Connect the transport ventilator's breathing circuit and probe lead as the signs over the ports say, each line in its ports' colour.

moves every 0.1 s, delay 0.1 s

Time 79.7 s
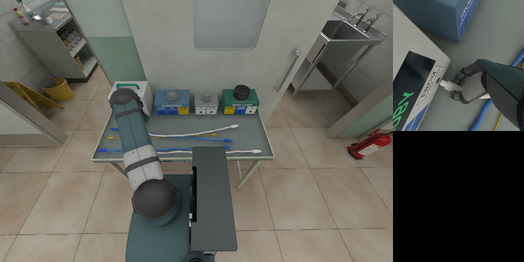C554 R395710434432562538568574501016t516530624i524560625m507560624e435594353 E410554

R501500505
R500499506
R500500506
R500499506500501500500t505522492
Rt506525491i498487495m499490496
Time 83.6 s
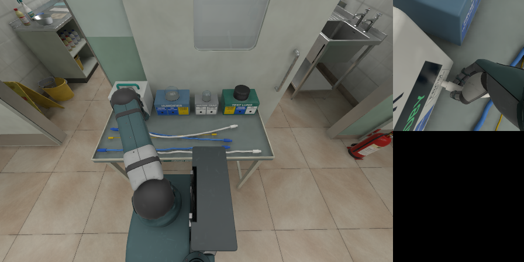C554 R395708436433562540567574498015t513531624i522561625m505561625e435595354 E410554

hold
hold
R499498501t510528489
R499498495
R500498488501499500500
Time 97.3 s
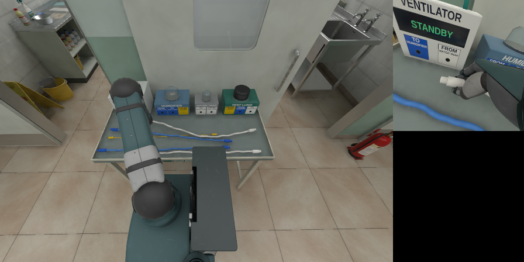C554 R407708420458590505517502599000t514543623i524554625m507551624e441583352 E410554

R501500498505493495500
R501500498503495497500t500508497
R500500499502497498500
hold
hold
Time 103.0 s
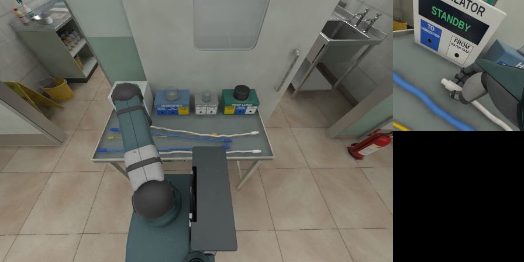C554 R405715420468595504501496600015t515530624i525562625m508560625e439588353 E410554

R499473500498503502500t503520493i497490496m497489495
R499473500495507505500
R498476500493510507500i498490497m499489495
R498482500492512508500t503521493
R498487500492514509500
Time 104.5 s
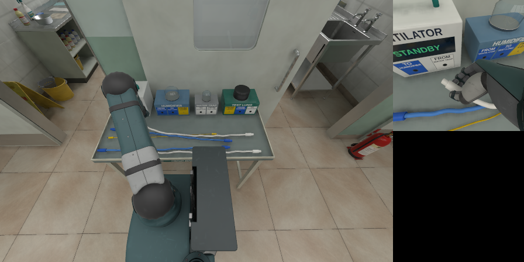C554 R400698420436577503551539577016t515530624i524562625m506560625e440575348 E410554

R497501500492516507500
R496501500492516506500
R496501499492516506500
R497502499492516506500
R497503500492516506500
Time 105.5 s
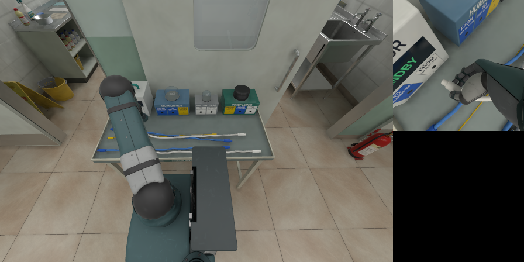C554 R396700421428565524570568524016t514530624i524562625m506560625e436578348 E410554

R497513508495513503500
R498515510496510502500
R499514510
R500510508499502500500
R500505505500501500500t505522493i498488496m499488495
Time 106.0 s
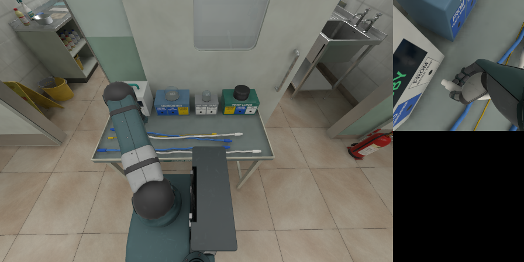C554 R395706425431564533569572505016t514530624i524562625m506560625e435586350 E410554

Rt506525491i498487495m499487494
R500500500t506528489i497486494m499485493
Rt506529488i497485494
hold
hold
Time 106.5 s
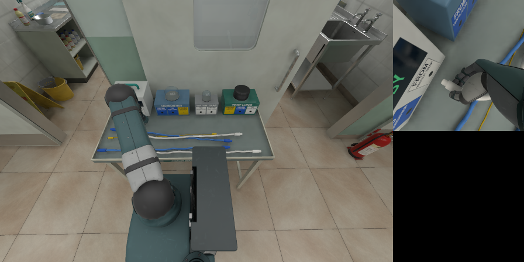C554 R395708426431564533569572504015t515530624i523561625m507560625e435588351 E410554

hold
hold
R500500504501500500500
R500501508502500501500
R501503512504500501500
R501503513504500501500
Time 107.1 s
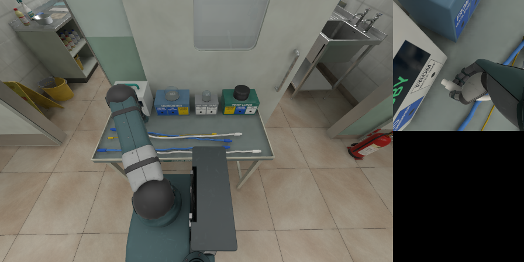C554 R395708429430563534569572506015t515530624i523562625m507560625e435589352 E410554

R501502513504501501500
R501501512
R501501509
R500501506
R500500505t505526490i498487495m499486493
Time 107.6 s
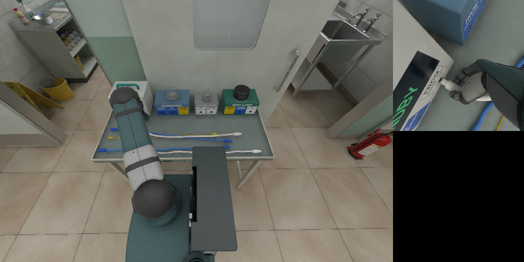C554 R395709434430561537568573509015t515530624i523562625m507560625e435593353 E410554

R500499504t505529489i498485495m499485493
R500499504
R500500504
R501500504i498485494
R500500504500501500500
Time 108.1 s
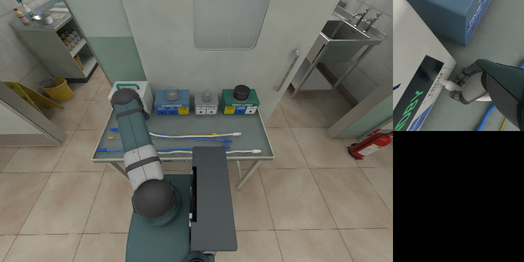C554 R395709437430561537568573509015t515530624i523561625m507560625e436594354 E410554

hold
hold
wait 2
R498498505t508540480i497480491m497479488
R497497508t509542478i497479491m497478488
R497496510t509543477m497478487
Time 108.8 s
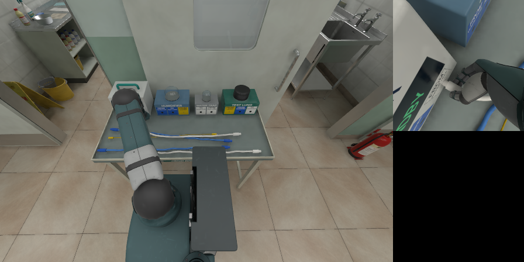C554 R395709437430561538568573508015t514530624i523561625m508560625e436595354 E410554

R496496512
R495497511
R495497513
R494497515t507542477i499478490m499478488
R494496516502500501500
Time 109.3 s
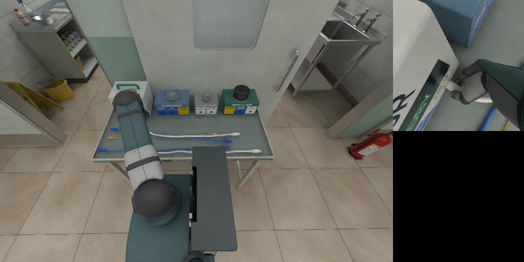C554 R394709440430561537568573507015t513531624i521562625m506560625e436598355 E410554

R494495516
hold
hold
R497498505t508539480i495479491m500478489
R500499498t508536483i495481492m500480490
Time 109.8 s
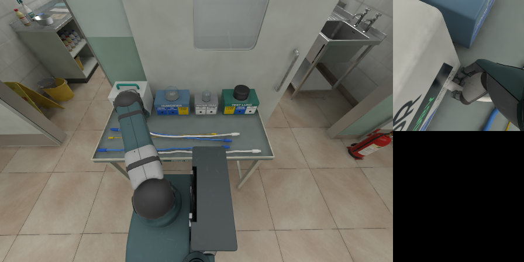C554 R394709441431562537568573507014t512532623i526562625m505561625e435599356 E410554

R500500497t507534484i495482493m500481491
R500499497t505532485i496483493m498482491
R500499498t504531486i497484494
Rt504530487m498483492
Rm501484492
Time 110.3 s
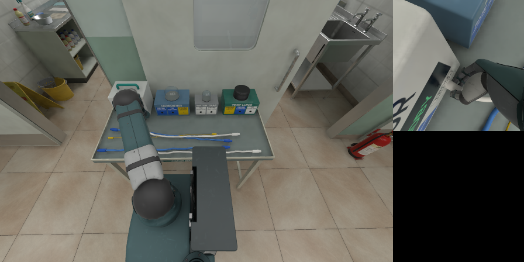C554 R394709440430560538568573509015t514532623i524563625m504560625e436597354 E410554

Rt504529488i498484494
R500499500t503529488
R500499500
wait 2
R500500500500500500500
Rt502529488i497485495
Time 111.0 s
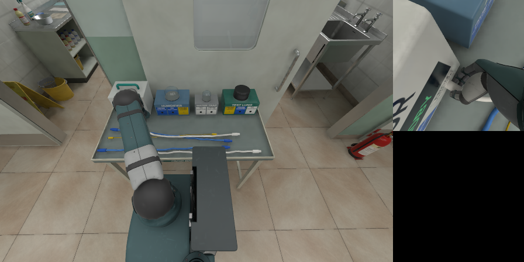C554 R394709440430560538568573508015t514531623i525563625m507560625e436597354 E410554

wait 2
Rt501528489i497486495m499485493
R500500499t500514496i499493498m499492497
R500500498t500499500i500501500m499500500
R500499498t500498500i500502500m500502500
R501499498t500496500i500504500m500504500
R503497497t500492500i500508500m501510499
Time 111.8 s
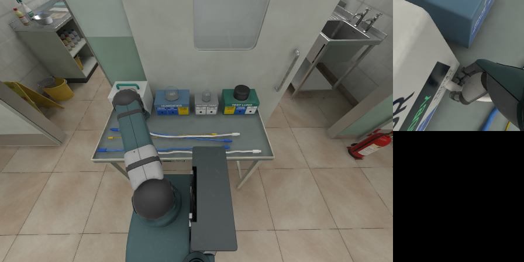C554 R395708439430560538568573508020t514529624i525565626m506563626e436596354 E410554

R507493495m500510499
R512487491500501500500i499504500m500506500
R515483484t501499500
R515478474501499499500
R517476467502494498500m500499500
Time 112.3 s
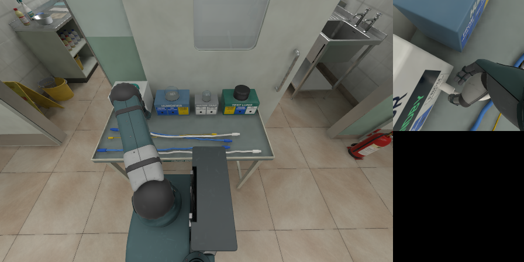C554 R400703434430560539568573508035t515522624i524572626m507572625e438588353 E410554

R527481469504487494500t500500501
R538490476506480490500
R543497484508476488500
R544500488508476487500
R544500489508477486500
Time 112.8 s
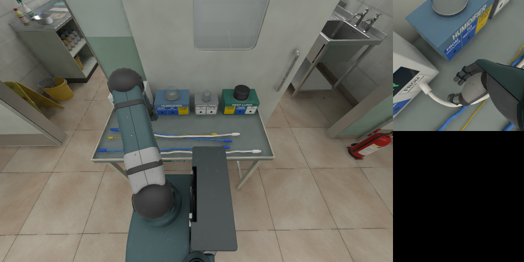C554 R414696421430566527571562532034t515522625i524572626m507571625e446572348 E410554

R545500490508477485500
R545501490507477484500
R544501490507477484500
R544501490506478483500
R543501490506478483500
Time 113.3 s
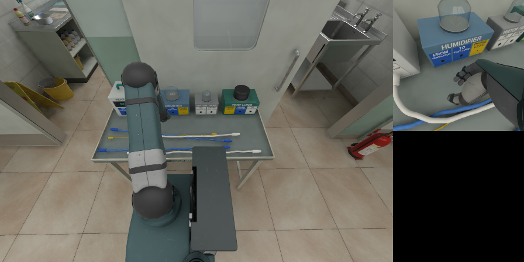C554 R440697415444583509562534571034t515522625i524572626m507571625e457567348 E410554

R543500490506478482500
R543501489505479482500
R542501489504479481500
R542501489504479481500
R542501489503479480500
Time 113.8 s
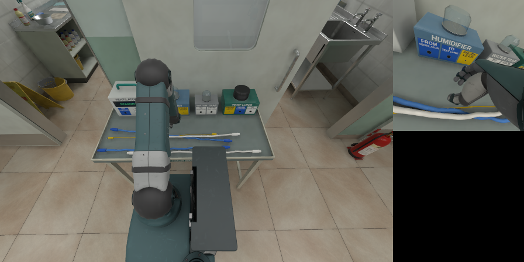C554 R462698409472596500537510592034t515522625i524572626m507571625e468564347 E410554

R541501489502480480500
R540502489502481480500
R537502489502482481500
R532502491501485483500
R527501493500488486500
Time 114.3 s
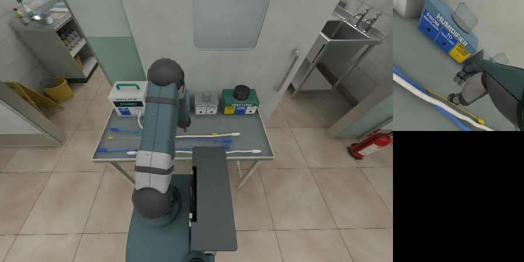C554 R483699403506600501506499600034t515522625i524572626m507571625e477563346 E410554

R520501494500491490500
R513501496500494493500
R507501498
R503500499
hold
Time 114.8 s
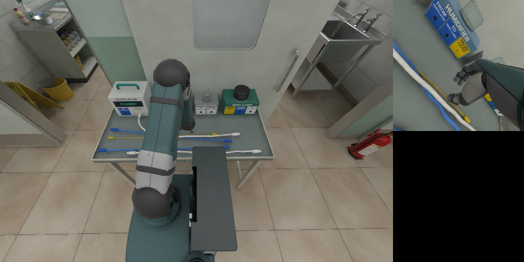C554 R491700401519598502494499600034t515522625i524572626m507571625e482564345 E410554

hold
hold
B494500500
B483500501
B470500501
B459500501
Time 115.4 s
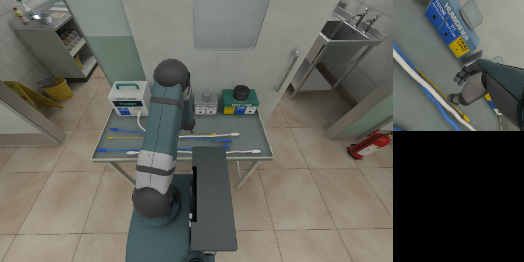C554 R492700401520598502494499600034t515522625i524572626m507571625e483564345 E410554

B449500501
B441500502
B436500503
B432500503
B432500503
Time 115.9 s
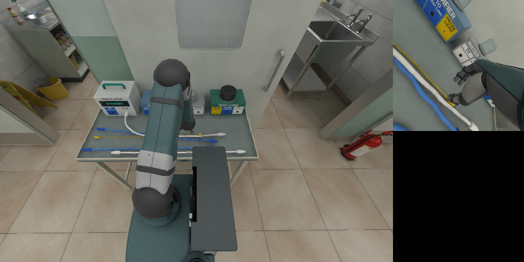C554 R491699401519598502494499600034t515522625i524572626m507571625e482563345 E410554

B433500503
B438500503
B445500502
B453500502
B463500502
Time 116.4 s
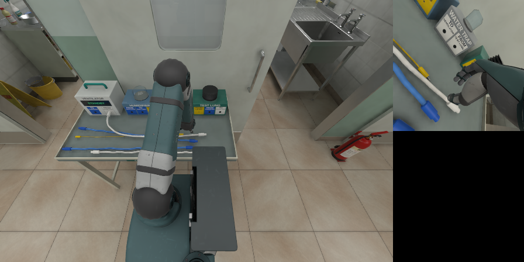C554 R491699401519598502494499600034t515522625i524572626m507571625e481563345 E410554

B475500501
B488500500
hold
hold
hold
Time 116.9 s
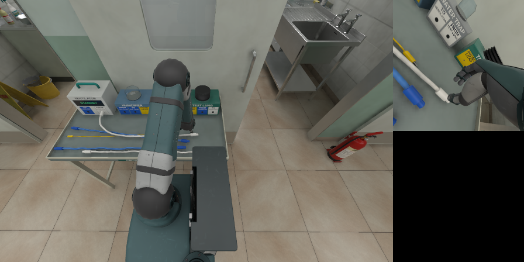C554 R491699401519598502494499600034t515522625i524572626m507571625e481563345 E410554

hold
hold
hold
hold
hold
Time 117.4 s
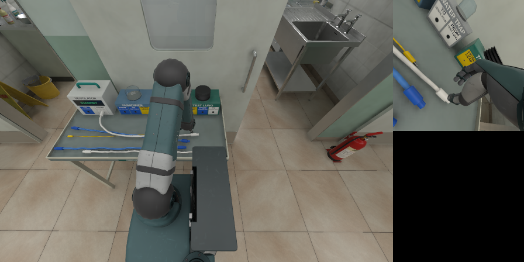C554 R491699401519598502494499600034t515522625i524572626m507571625e482563345 E410554

hold
hold
R501507499
R503515499500501500500
R504523499
R503527499
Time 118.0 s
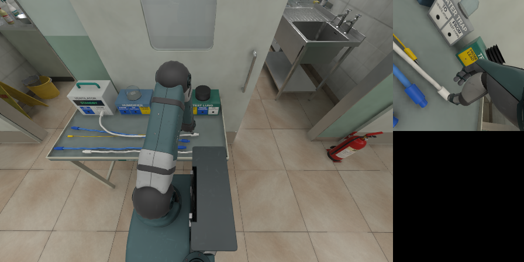C554 R492703401519598502495499600034t515522625i524572626m507571625e482566347 E410554

R501526498
R500522499
R500516499
R500511500t500506500i500494500m500495500
R500505500
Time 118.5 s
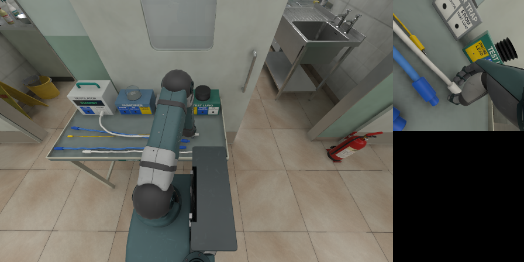C554 R493714400519598502495499600034t515522625i524572626m507571625e484576352 E410554

R500503500t500506500i500494500m500495500
Rt500506500i500494500m500495500
R501502499t500505500i500494500m500495500
Rt500505500i500493500m500495500
Rt500500499i500492499m500500499
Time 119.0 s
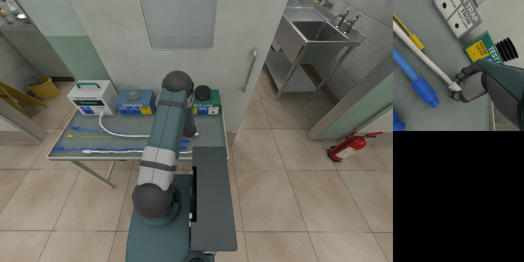C554 R493715401519598503495498600019t515530625i524565626m507564626e484577353 E410554

Rt501508497i499495498m500496498
R501503498499500500500t502520493i498491496m499491496
Rt503531488i498487495m499486495
Rt504532487i498484495m499485494
hold
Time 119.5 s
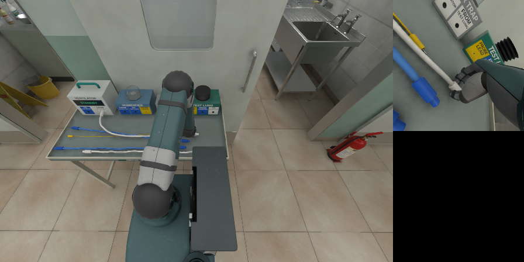C554 R493715401519598503495498600016t515532624i524562625m506563625e484577353 E410554

Ri497484494m499485493
Rt503531487
R500498498
R501492498
R501483500t503528488i498486495m499487494
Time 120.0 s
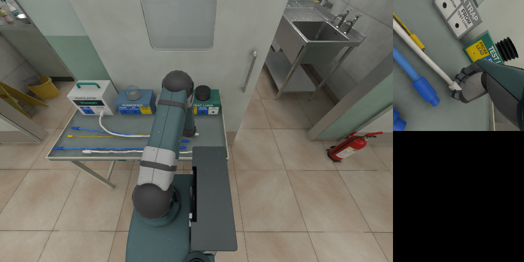C554 R493715401519598502495499600015t515532624i524562625m506562625e484577353 E410554

R500475500t502522492i498489496m499490496
R500465500
R500458500
R500454502t503524491i498488496m500489495
R500455504t502522492m500490496
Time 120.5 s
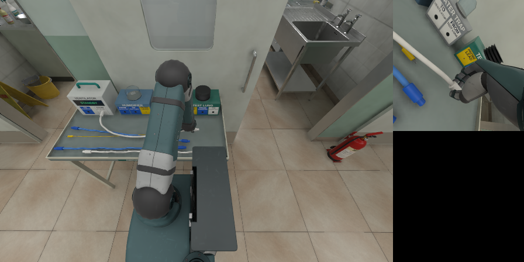C554 R493698401519598502495499600016t515532624i524563626m506563625e483564346 E410554

R500462508t502524491m500489495
R500471513t502527490i498486495m499488495
R500484515t503530488i498484495m499486494
R500493513t503531487i498484494
R500499507500500500500
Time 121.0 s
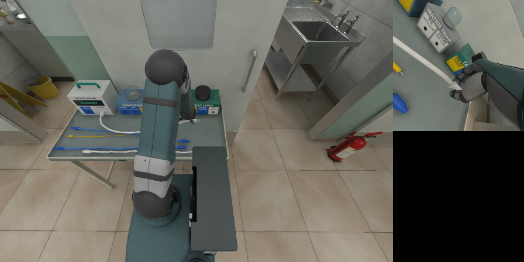C554 R493683406519598502495499600015t515532624i524562626m506563625e480553337 E410554

hold
hold
hold
B504500500
B517500500
B533500500
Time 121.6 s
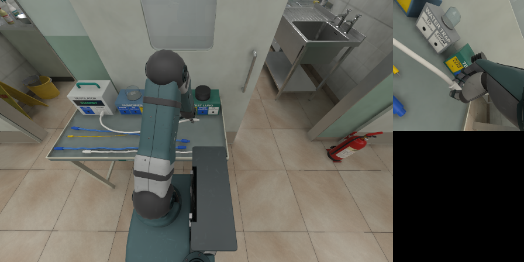C554 R493683407519598502495499600015t515532624i524562626m506563625e480553337 E410554

B545500500
Rt503528489i497486495 B547500500
Rt502522492i498489496m500490496 B540500500
B526500500
hold
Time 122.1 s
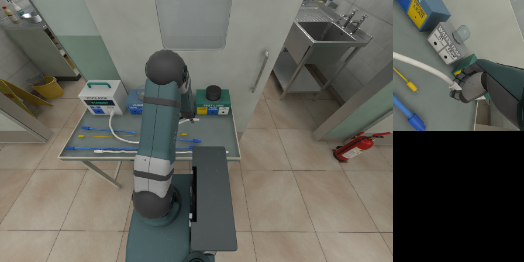C554 R494683407519598502495499600015t515532624i523562626m506563625e481554337 E410554

hold
hold
hold
hold
hold
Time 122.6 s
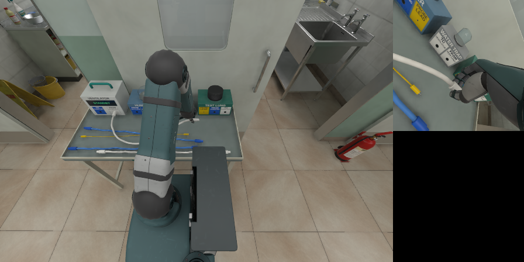C554 R493683407519598502495499600016t514532624i524562625m507563625e480553337 E410554

hold
hold
hold
R498500501499499499500
R497500502498497498500
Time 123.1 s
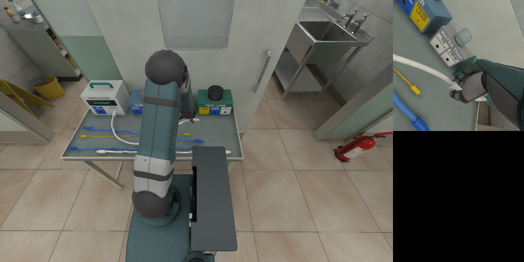C554 R493683407519598502495499600016t514532624i524562625m507563625e480553337 E410554

R494501503497494497500
R492502504496492496500
R489502505495489495500
R487502506494486494500
R485503507494484493500
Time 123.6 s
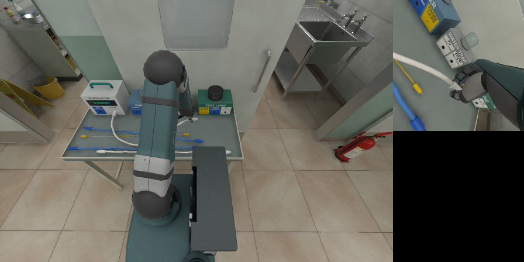C554 R490684409525597499483505598016t514532624i524562625m507563625e479554338 E410554

R484503507494484493500
R484503507493483493500
R484503508493483493500t503523492
R484503507493483493500
R484503507494483494500
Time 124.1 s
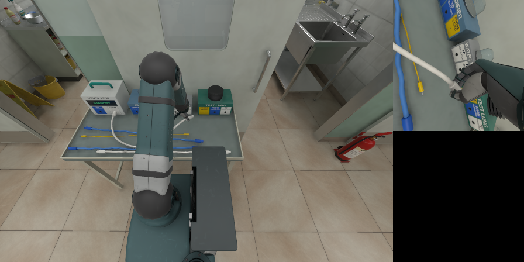C554 R483685412538592497457520588016t515532624i524562625m507563625e474557341 E410554

R484503507494483494500
R483503507494483494500
R484503506494482494500
R484503506494482494500
R484503506494483494500
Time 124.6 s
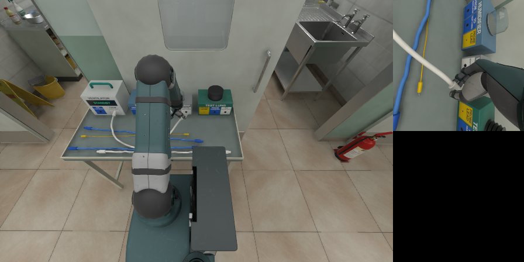C554 R476687416549587501436536568016t515532624i524562625m507563625e470560344 E410554

R484504507494483495500
R485504508494482495500
R485505507494482495500t504524491i498488496m499489496
R485506508495482495500
R485507508495482495500t503523492
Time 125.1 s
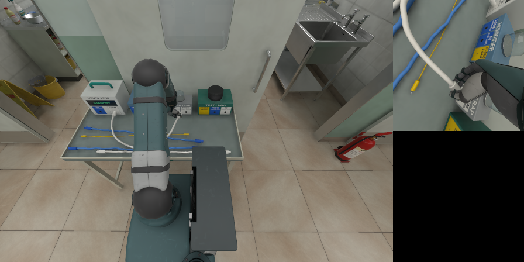C554 R469689420556583508424548543016t515532624i524562625m507563625e465565348 E410554

R484509509495482496500m499490496
R485513510494482496500
R485519513494483496500
R487525516495484497500t502524491m500489496
R491528516497489498500t503527489i498486495m500488495
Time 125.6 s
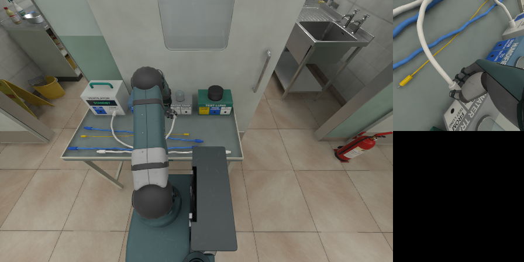C554 R461695426558579519419558509016t516532624i524562625m506562625e461575353 E410554

R495528514499494499500t503530488i497485495m500487494
R498522510t503529488m499487494
R499515506500499500500t502523492i498488496m499490496
R500507503
hold
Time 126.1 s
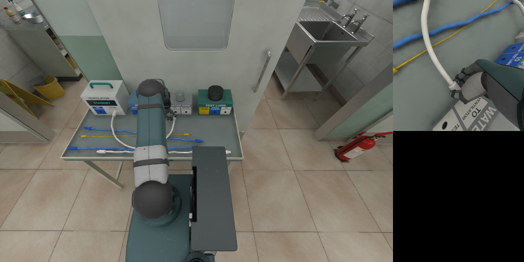C554 R459707432558578523420560498015t516532624i523562626m506562625e459589358 E410554

hold
hold
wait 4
R500500502501500500500
R500501505502500500500
R500501507503500500500
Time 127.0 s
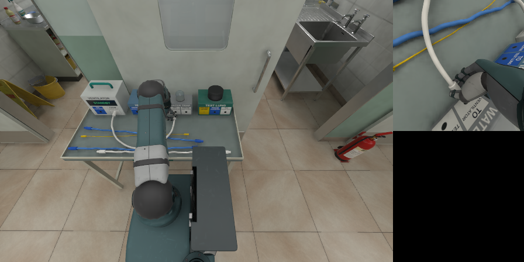C554 R459708433558578524420560499016t516532624i524562626m506562625e459590359 E410554

R501501508
R501500507501501500500
R500500506
R500500505501500500500
R500500504t501523492
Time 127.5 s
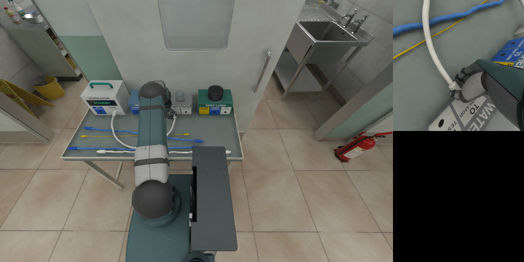C554 R459708436558578525419559501016t516532624i524562626m506562625e459592359 E410554

R500500503
R500500504
R500500504
R500499504t501524491m499489495
R500499503t501527489i498486495m499488494
